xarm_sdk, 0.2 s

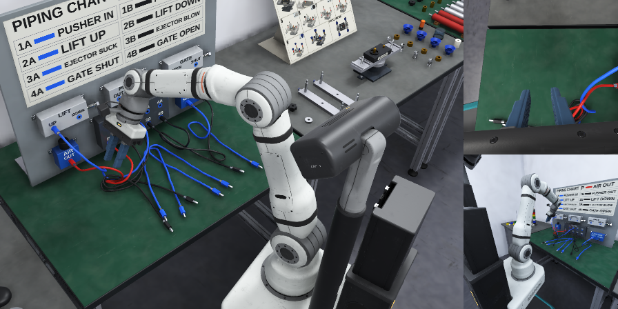R 573 108 209, 9 50 -86, 99 -17 0, 28. Base. Camera -219 809 1222, 37 -62 -69, -83 -55 4
arm.set_servo_cartesian([573.2, 108.1, 208.5, 179.8, -30.4, 80.5])
arm.set_gripper_position(219)
base.move(0.0, 0.0, 0.0)

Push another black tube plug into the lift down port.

arm.set_servo_cartesian([544.5, 105.6, 181.7, 180.5, -30.4, 98.2])
base.move(-0.1, 0.0, 0.0)
